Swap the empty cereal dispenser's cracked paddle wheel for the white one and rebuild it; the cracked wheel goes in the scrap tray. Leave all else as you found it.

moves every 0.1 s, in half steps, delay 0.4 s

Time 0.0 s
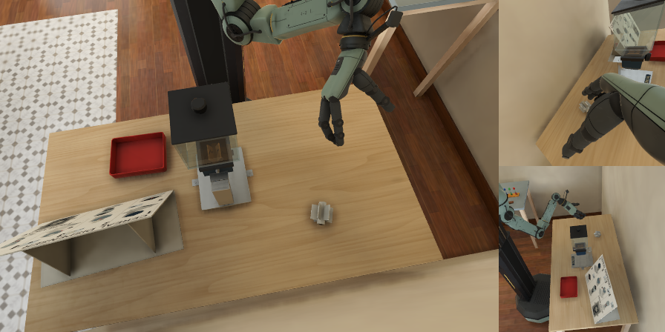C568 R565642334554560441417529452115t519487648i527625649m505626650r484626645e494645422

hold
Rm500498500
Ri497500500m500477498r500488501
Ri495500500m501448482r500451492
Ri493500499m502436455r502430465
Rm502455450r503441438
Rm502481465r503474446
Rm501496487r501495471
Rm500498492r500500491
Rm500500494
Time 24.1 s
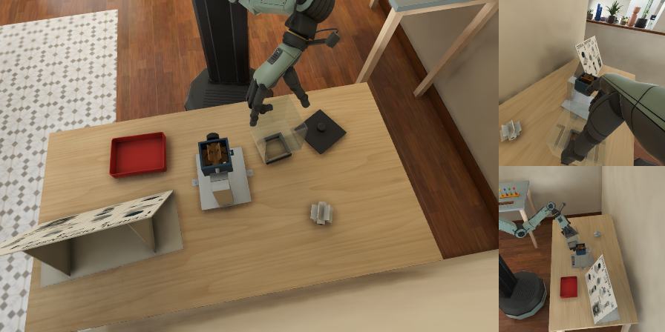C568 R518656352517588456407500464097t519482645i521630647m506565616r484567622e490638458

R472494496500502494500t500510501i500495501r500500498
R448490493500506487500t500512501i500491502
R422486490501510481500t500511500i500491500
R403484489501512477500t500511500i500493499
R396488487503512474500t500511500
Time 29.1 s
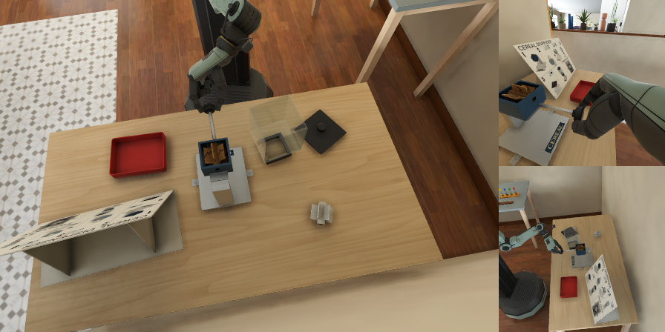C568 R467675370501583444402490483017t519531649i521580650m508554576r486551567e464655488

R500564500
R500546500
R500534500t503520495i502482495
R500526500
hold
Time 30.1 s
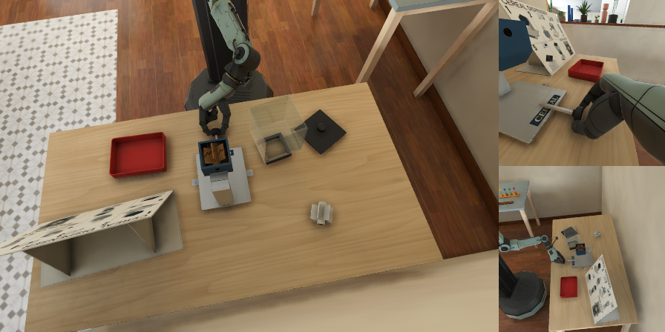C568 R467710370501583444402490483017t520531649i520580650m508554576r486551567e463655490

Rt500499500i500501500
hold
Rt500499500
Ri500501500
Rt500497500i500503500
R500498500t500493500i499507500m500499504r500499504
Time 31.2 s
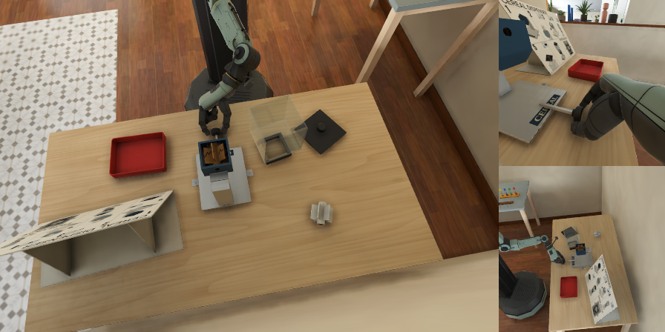C568 R467710370501583444402490483024t520526649i520585650m508554577r486551568e463655490

R499460498i500499500m499500502
R499438498
R499418498m500500501
R500402494
R502394487t499503500i500496500
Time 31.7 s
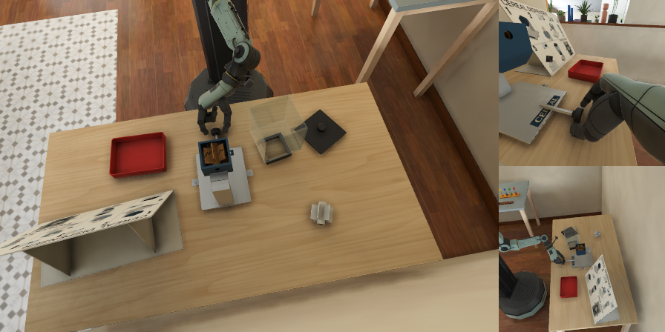C568 R467708370501583444402490483029t520523649i519589650m508552588r487549579e463655490

R504394478501500498500t500506500i501493500
R504396470505500494500t500509500i501490500
R504398459505500490500t500511500i501489500
R504404451506500486500t500511500i501494500
R507412439506500486500t500504500i501494500
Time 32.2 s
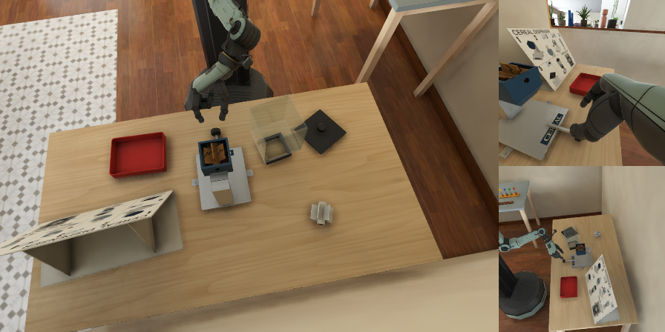C568 R467684369502583444402490483027t520524649i519588650m508552589r487549580e464655488

R507422427506500486500t500504500
R511442411506500486500t500504499i501494499
R513464402506500486500t499500500i500499500
R512488407505500488500t500501500
R510504422503500491500
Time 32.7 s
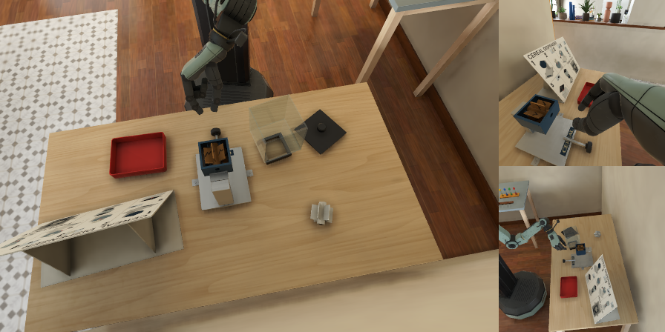C568 R469657357510585448402501482007t520538649i521575650m508552589r487549580e469649469

R509510445500500494500t500501500
R504508465499500496500
R502506485
hold
hold
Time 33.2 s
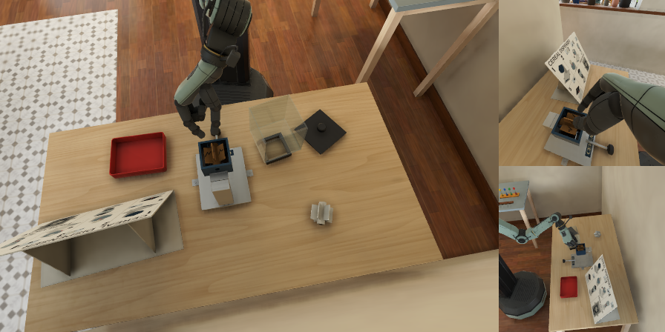C568 R473649333521586454403514483004t520540649i521572650m508552589r487549580e472634444

hold
R503524503499500504500
R506544505498500507500
R505548503497500505500
R502540501499500504500
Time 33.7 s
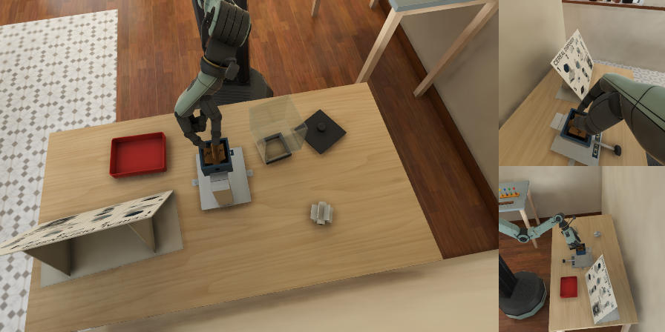C568 R473650328522586453403516483003t520540649i521572650m508552589r487549580e472632441

R501534502
R499528502t500502500i500497500
R498518501t500505500i500494500
R500508500t500505500
Rt500505500i501493500
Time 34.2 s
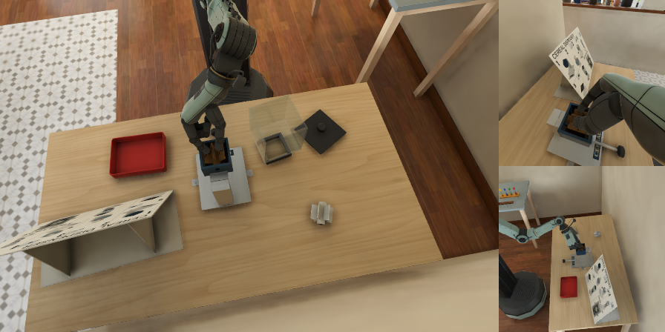C568 R474660328519586453402512482003t520540649i521572650m508552589r487549580e472634444

Rt500505500i501494500
Rt500505500
Rt500503499i501496499
Rt500506497i501492497m500500498r500500498
Rt501510496i502488496m500500496r500500496
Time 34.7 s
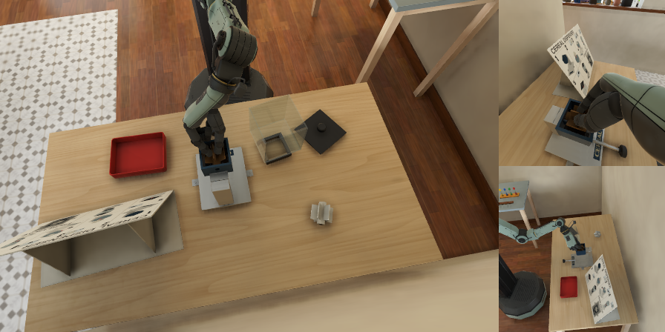C568 R474664329518586453402511482000t520545649i522567651m508552589r487549580e472635445

R500496500
R500480500m500500496r500500497
R500460500m500500496r500500497
R500450500m500500496r500500497
R496448501m500500496r500501497
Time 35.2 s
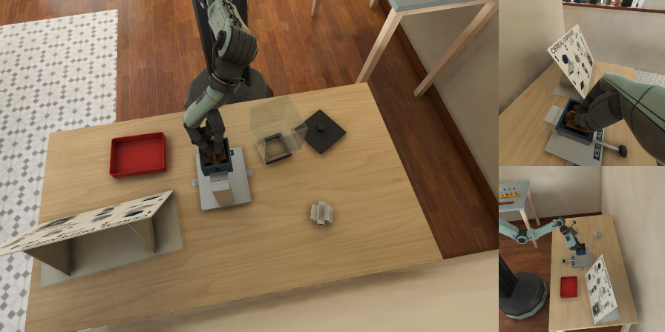C568 R474664329518586453402511482000t520546649i522564650m508552587r487549577e472635445

R477458507498498507500m500500496r500501497
R452476514496496514500
R433510522494494516500m500501497r500501497
R424536525494494521500
R420552526494494523500
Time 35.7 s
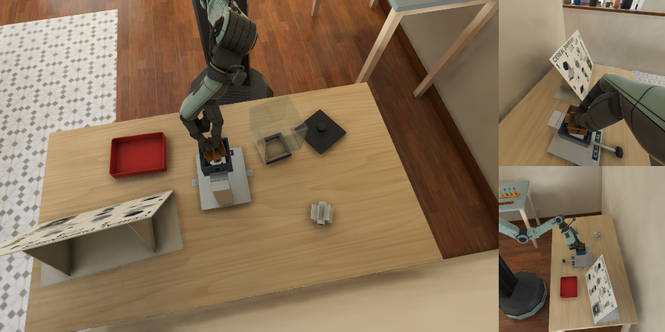C568 R474654329518586452402511482000t519546648i523563651m508552581r487549572e473633443

R419564528496496522500i501488496m500501499r500501498
R416578527497496524500t491510497i501488496r500501499
R418574525495494525500
R418558525493494525500t496509497i502489496
R419550528492496523500t500510496
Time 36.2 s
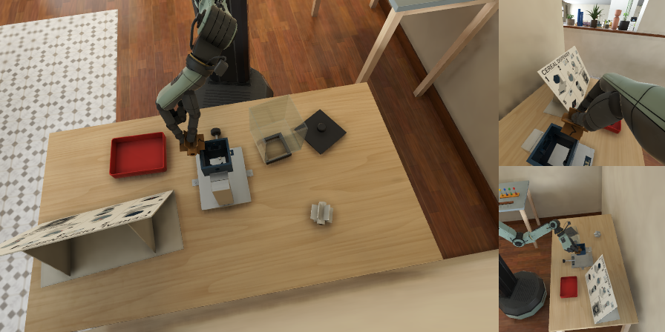C568 R456654334507585448403494477000t529545649i522565651m508553577r487551569e466641453

R421550530492496523500
R421552528494494523500
R421552523494494521500
R427548522494496521500t501510497i502490497
R439540520493496519500
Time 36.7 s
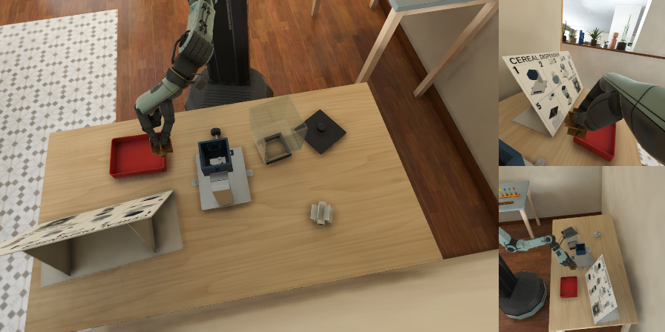C568 R432672341492583444408473473000t524547649i522563651m508554576r487552568e458650469

R453532518494496514500
R470520511
R481514508499500504500
hold
hold
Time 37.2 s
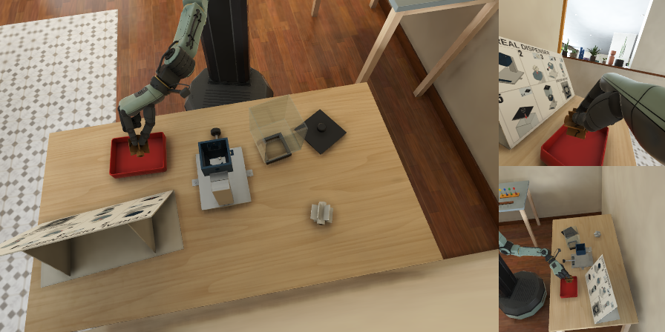C568 R411685347480577439416454470000t525547648i523563651m508554576r487552568e454653480

hold
R499510502491500505500
R499520504483500511500
R501524504481498512500
R501520504481498512500
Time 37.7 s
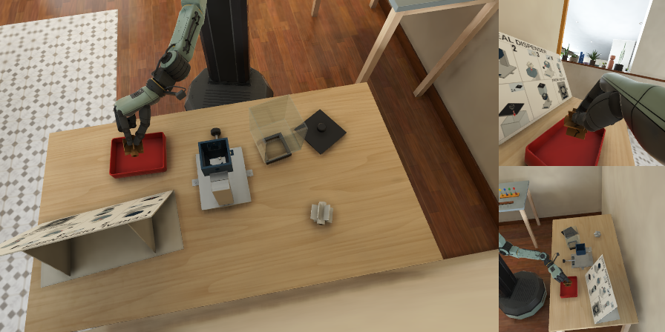C568 R407688349477575438419450470000t525546648i523563651m508554576r487552568e453654482

R501522504481500512500
R503528503484498509500
R502534501489498505500
R501534502
R500528500
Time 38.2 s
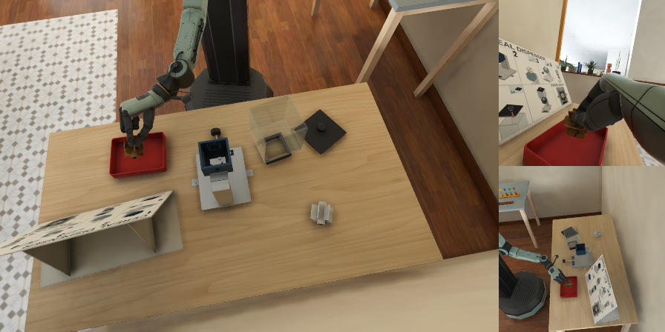C568 R406692350471564429424439477000t525546648i523563651m508554576r487552568e454654483

R500516500
hold
hold
Rt500509497i501492497
Rt500504499i500496499
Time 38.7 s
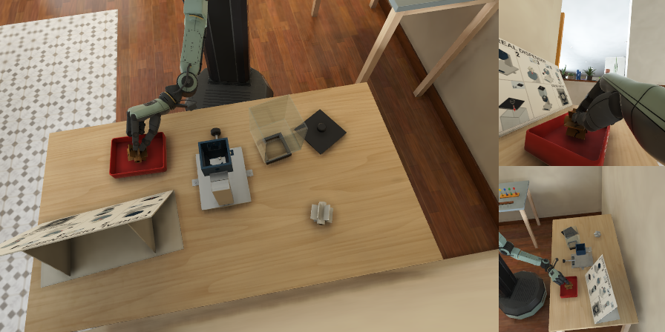C568 R407700350469556423427434481000t525546648i523563651m508554576r487552568e453653479

Rt500499500i500501500
hold
Rt500499500
Rt500499500i500501500
Rt500498500i500502500
Rt499494500i499507500m500499503r500499502
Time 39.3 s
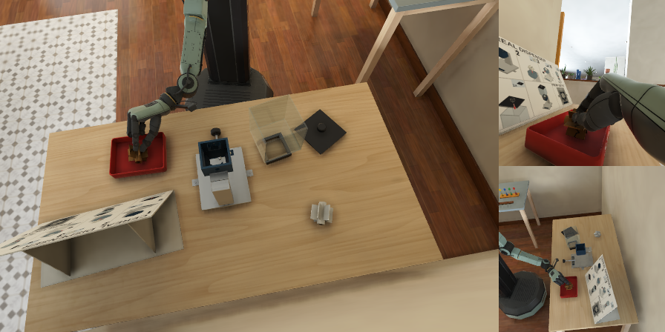C568 R407701350469556423427434481000t525546649i522564651m508554576r487552568e453653479

Rt497491500i499510499m500499507r500498506
Rt496493500m500500506r500497508
Rt496497500i499504500m500500505r500498508
Rt496500500m500501504r500499506
Rm500500503
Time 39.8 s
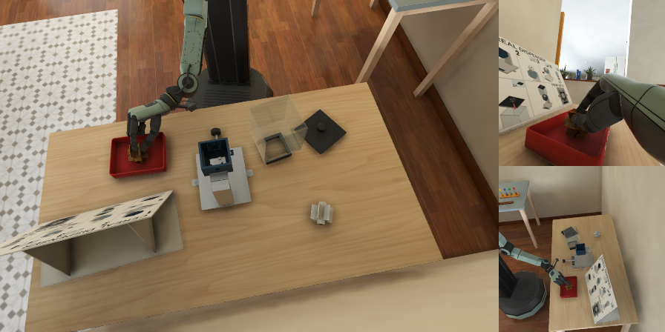C568 R407701350469556423427434481001t525541649i522569651m508553578r487551569e453653479

Rt497499500m500500503
Rr500500501
R502498501m500500502
R506486505t498498501m500500502
R511472509t498496501i499501500
R508450506t500495500i499505500m500499501
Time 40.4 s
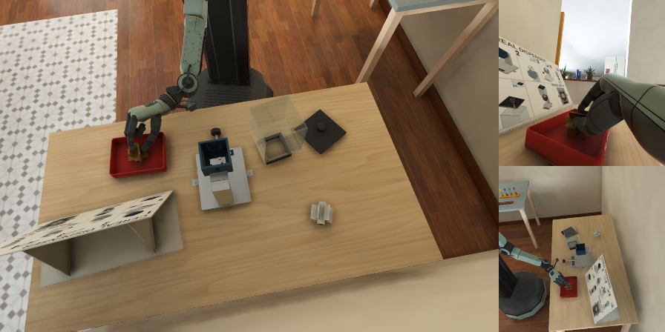C568 R407700350469556423427434481007t520538648i521575650m508553586r487548579e453653479

R503430503t501493500i499508500m500499501
R498412499t502491500i499510500
R497402497
R494396495
R495396497
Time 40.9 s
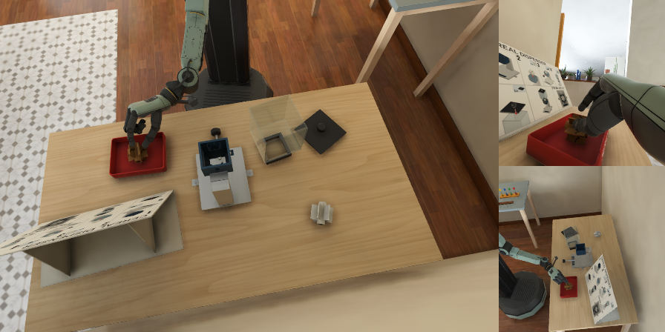C568 R408694351469556423427434481012t518534649i521576650m508553589r487548580e454654484

R498396499
R497398497
R497412497
R497428497
R499448498
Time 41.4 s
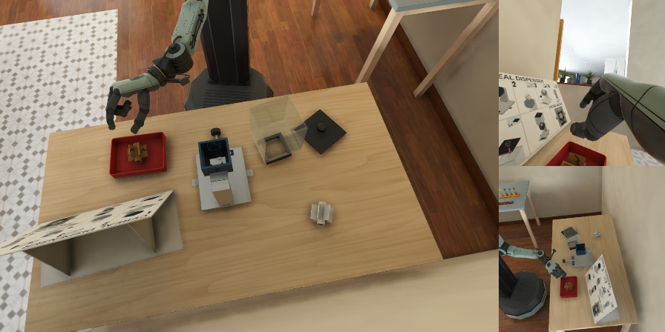C568 R407667351469557423427435481025t520525649i520586651m508552590r487548580e454655488

R499466498
R500484500
R500496500
hold
hold
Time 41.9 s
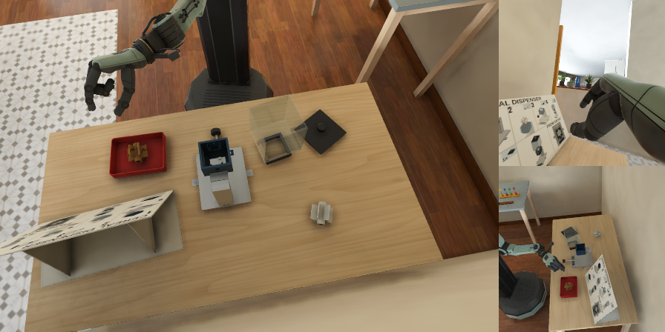C568 R407645350469557423427435481025t520525649i520586651m508552590r487548580e454655486

B502500502
B507500508
B516500518
B525501528
R502504493 B533501537
B541502543
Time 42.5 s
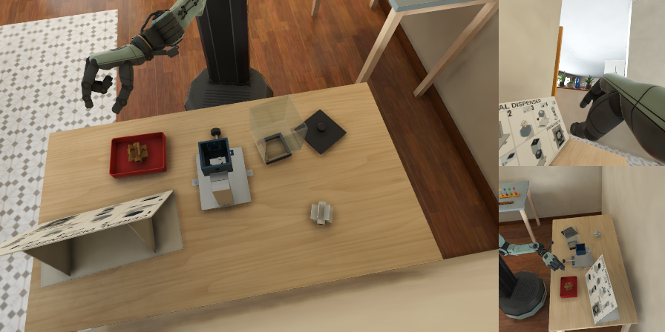C568 R407643350469556423427434481025t520525649i520586651m508552590r487548580e454655485

R503500497 B547502550
B551502555
B555503560
B557503563
B558503562
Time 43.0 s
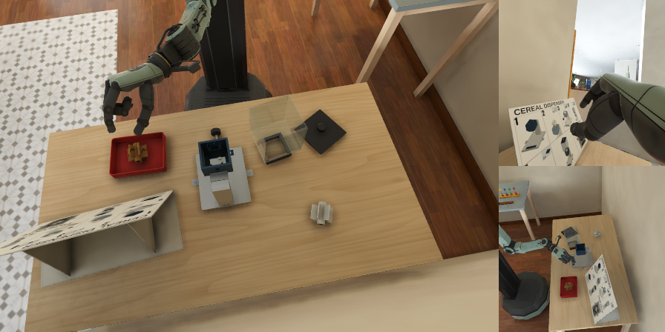C568 R428643330478556420430434473025t520525649i520586651m508552590r487548580e458655469

B557503562
B555503560
B551503555
B546503550
B540502543
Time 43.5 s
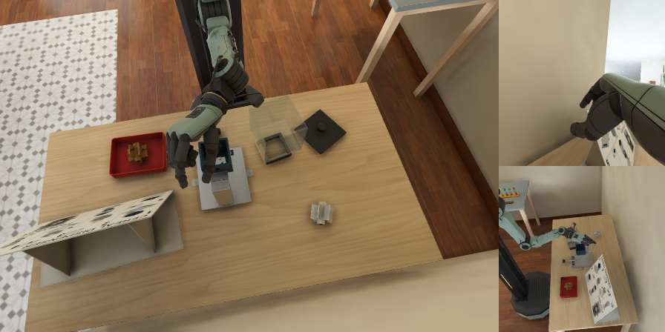C568 R475643297497556417438434458025t520525649i520586651m508552590r487548580e472655440

B533502534
R497498503 B525501526
B516501516
R494498502 B507501507
hold
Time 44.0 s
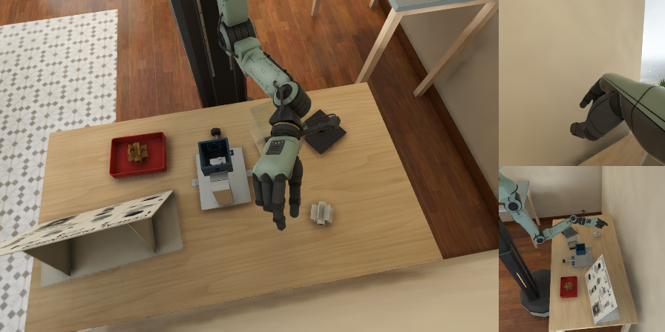C568 R522643278514556419448434446025t520525649i520586651m508552590r487548580e490655418

hold
R499498502
hold
hold
hold
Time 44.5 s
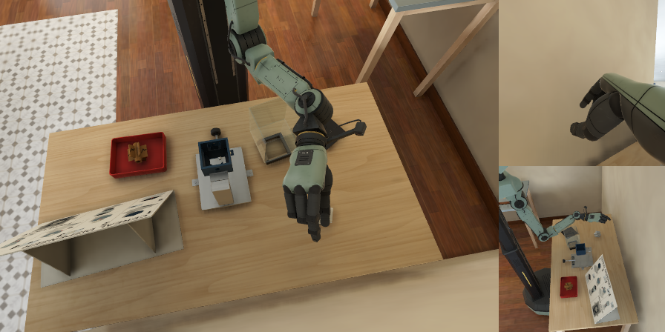C568 R535643275519556419451434443025t520525649i520586651m508552590r487548580e496655412

hold
R504508505503506495500 B500500500
R509520510506512492500
R514532512507520488500
R518540518510526485500
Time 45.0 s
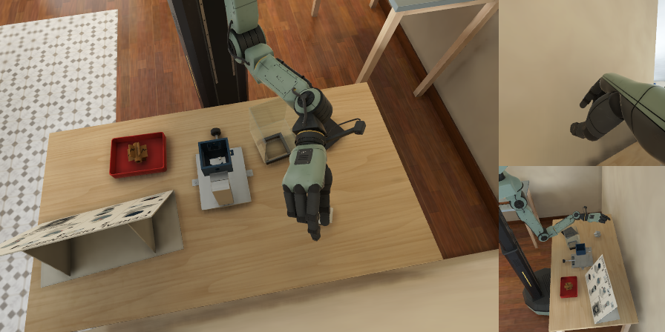C568 R535643275519556419451434443025t520525649i520586651m508552590r487548580e496655413

R519542521511530482500
R520542519511530482500
R520544519513530481500
R520544519513530481500
R518544520513530481500
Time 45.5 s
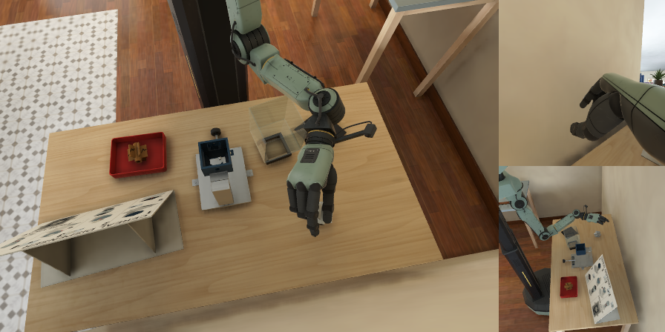C568 R538650278513559420437443447025t520525649i520586651m508552590r487548580e499654411

R518544520513530481500
R520544519513530481500
R518544520513530481500
R518544520513530481500
R518544520513530481500
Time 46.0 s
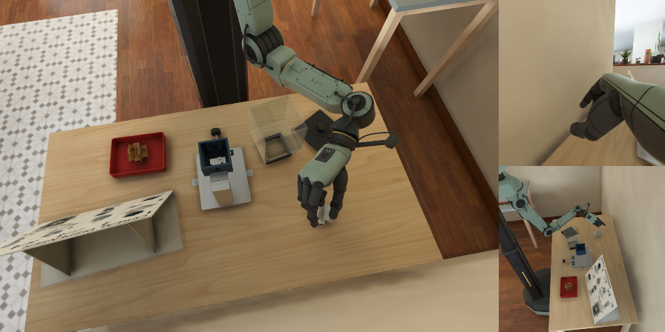C568 R543662284502565424415461464025t520525649i520586651m508552590r487548580e509651405

R518542518513528481500
R518542518513528481500
R518542518513528481500
R518538518513526481500
R513532515511522486500
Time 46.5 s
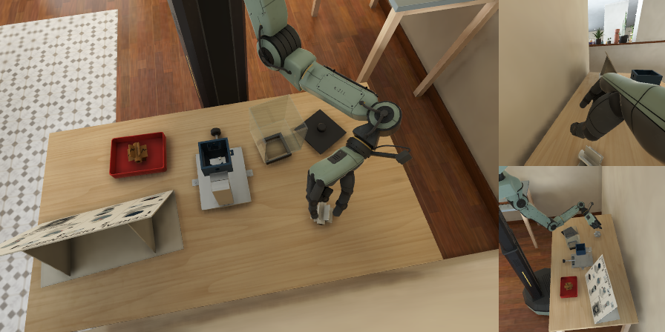C568 R547675290494573432403480488025t520525649i520586651m508552590r487548580e520645397

R507522510507516489500
R506514507506510492500
R503508503505506496500
hold
R500500500
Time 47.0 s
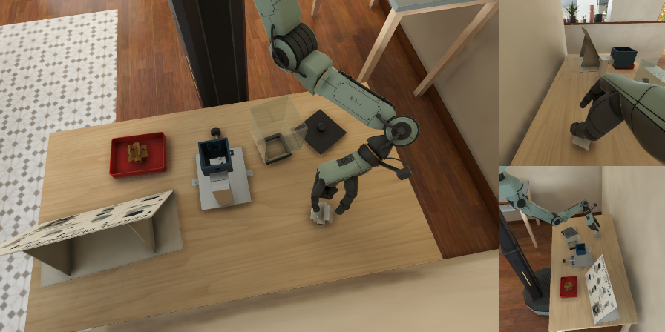C568 R552686295490581442401497512025t520525649i520586651m508552590r487548580e528638389

hold
hold
R501524502499500498500
R500544506499502498500
R500546506
R501540504
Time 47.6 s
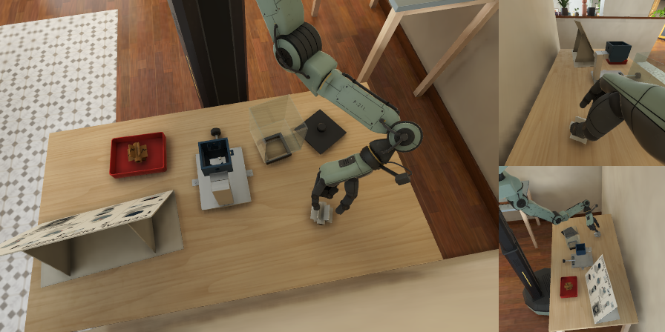C568 R553689296490583445401500517025t520525649i520586651m508552590r487548580e529636387

R501536502
R500528500t500504500i500496500
R500516500t500508500i501493500
R500506500t500511500i501490500
Rt500511500
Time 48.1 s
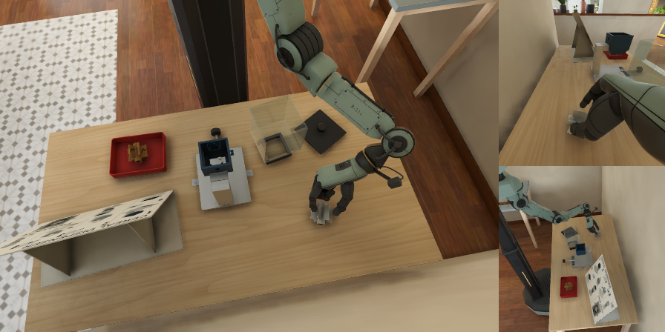C568 R553698297490583445402500518025t520525649i520586651m508552590r487548580e530635387

R500500500t500505500i501493500
Rt500502499i501495499
Rt500505497i501491497m500500497r500501498
Rt501511496i502488496m500499496r500500496
Rt501510497i501491497
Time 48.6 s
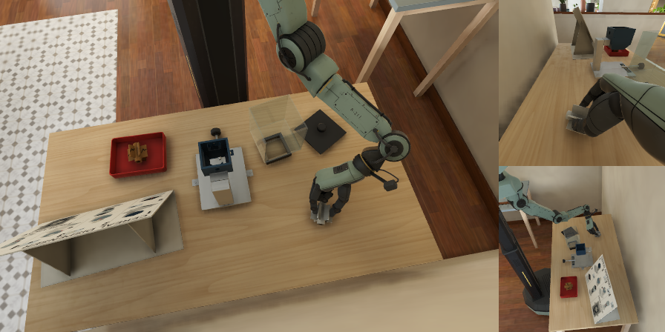C568 R553702297490583445402500518011t520535649i521578651m508552589r487548580e531634386

R500496500t501504499i500497499m500500496r500500496
R502474499m500500496r500500497
R506448500m500500496r500500497
R519434501500490500500t500503500m500500496r500501497
R534430500500478500500t501504499i501495498r500501497
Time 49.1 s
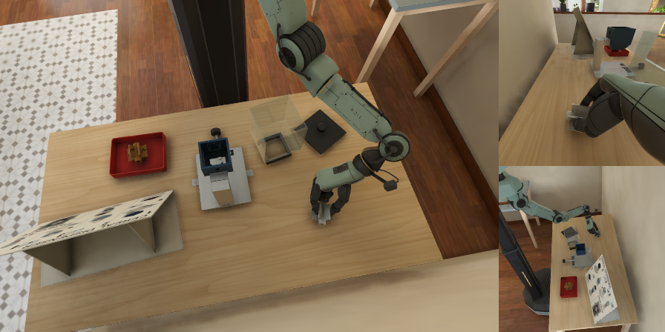C568 R553702297490583445402500518006t520537648i521573650m508552586r487548576e531634386

R546436501501472502500t501506499i501494498m500501497r500501497
R556440500499468502500t501507498i501493498m500501497r500501497
R560442499498466501500t500508498i501491498
R560442499500466500500t501507498i501493498m500501498r500501498
R560442499500466500500t501505499i501494499r500501499
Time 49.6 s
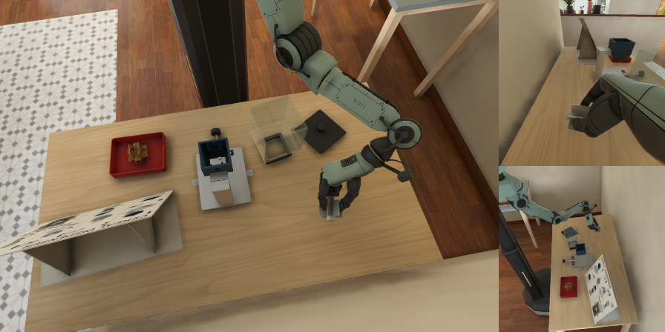C568 R557689297495583444400501510007t520537648i521574650m509552580r487549571e529637389

R558442497498466499500t500503499i500497499
R558442497498466499500m500500501r500500501
R560442499500466500500i500496499
R560442499500466500500m500500502r500500502
R558442497500466500500t501503500
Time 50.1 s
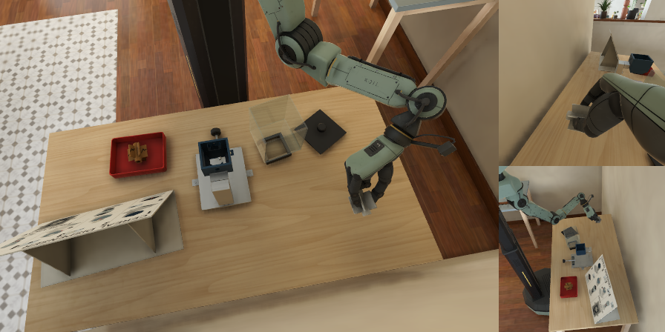C568 R574672297512583446402500478007t520537648i521574650m509554576r487551568e531638393

R558442497499466498500
R554446499499468498500
R544456500500474500500
R535466498500480500500
R524476497499486498500
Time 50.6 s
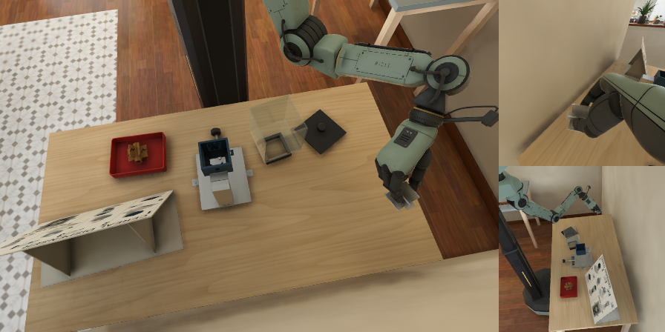C568 R592656297529583453415500448008t520537648i521574650m509554578r487551569e534636393

R512486498499492498500
R504494501
hold
hold
hold
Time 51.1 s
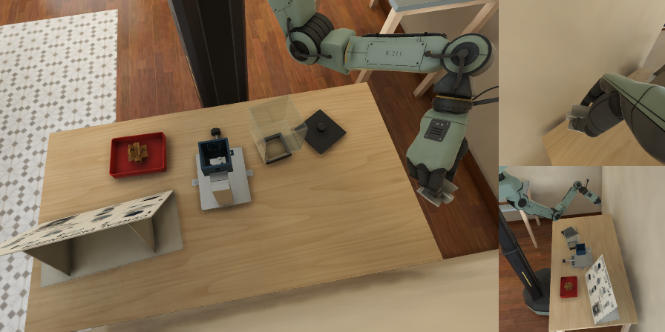C568 R604645296539583461429500430008t520537648i521574650m509554578r487551570e538633391

B498500498
B493500491
R498498501 B485500482
B476501472
R492494502 B469501464
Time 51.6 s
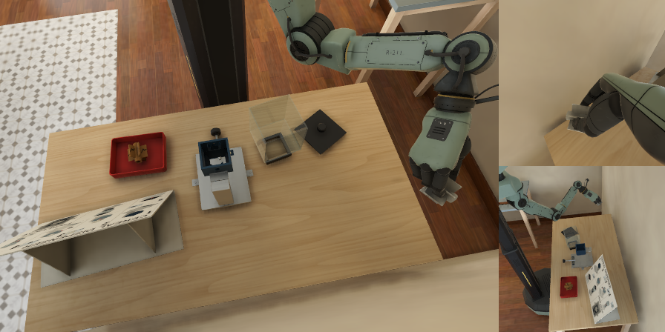C568 R604644297540583461430500429008t520537648i521574650m509554578r487551570e538633391

B462501458
B457502451
R501500502 B453502443
R498500501 B450503441
B447503438
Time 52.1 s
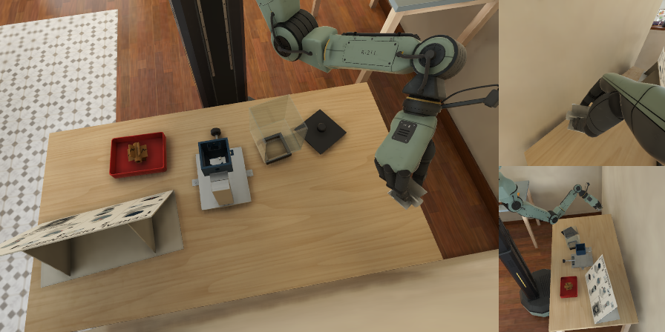C568 R582644295536583457423500436008t520537648i521574650m509554578r487551570e528633395

B446503438
B447503439
B449503440
B453503444
B457502449
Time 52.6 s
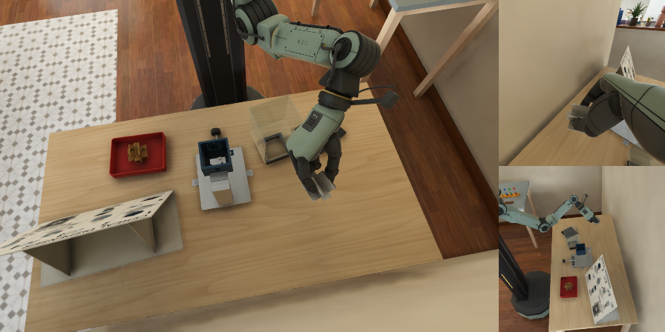C568 R533644300525583450410500455008t520537648i521574650m509554578r487551570e504633409

B462502456
R504500499 B468501463
B475501472
Ri501495499 B483501480
Ri500496499 B491501489
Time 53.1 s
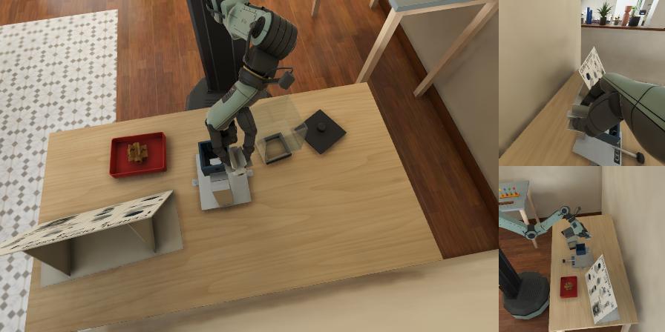C568 R489644315514583446403501476008t520537648i521574650m509554578r487551570e483633429

R503504497 B495501497
B491501499
B487501499
B490501501
hold
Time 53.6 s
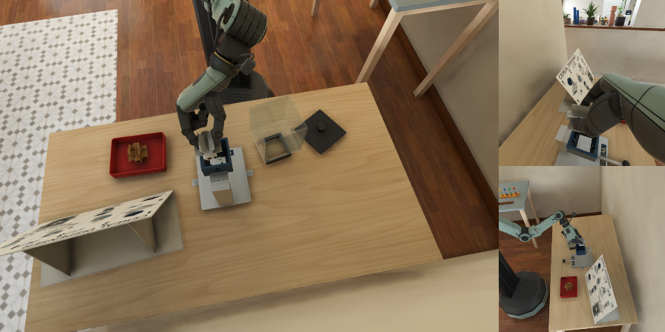C568 R474644324510583445401500484008t520537648i521574650m509554578r487551570e476633439

hold
hold
hold
hold
hold
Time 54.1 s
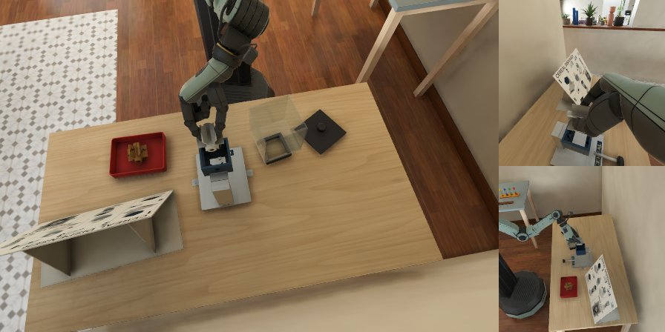C568 R475643329509583445401500484008t520537648i521574650m509554578r487551570e477633444

hold
hold
hold
R501504502 B500500500
R503520510500498500500
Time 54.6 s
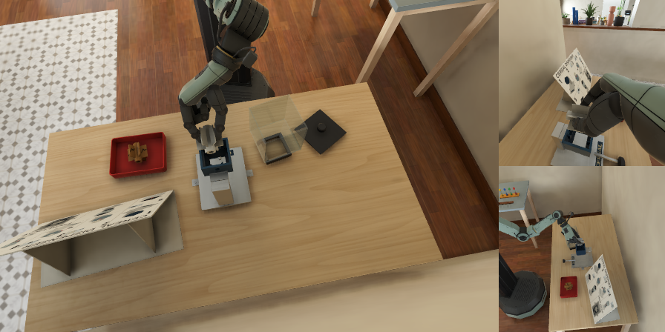C568 R474644328509583445401500484008t520537648i521574650m509554578r487551570e476633444

R504540513
R502546508498498501500
R501538502
R501520502
hold
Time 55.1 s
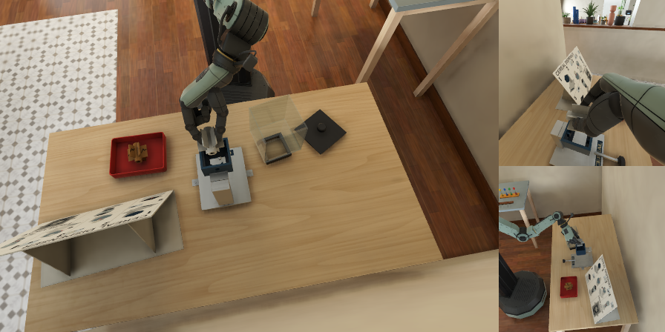C568 R475648329510583445401500483008t520537648i521574650m509554578r487551570e476634445

hold
R498500501
hold
hold
R499510496495504497500
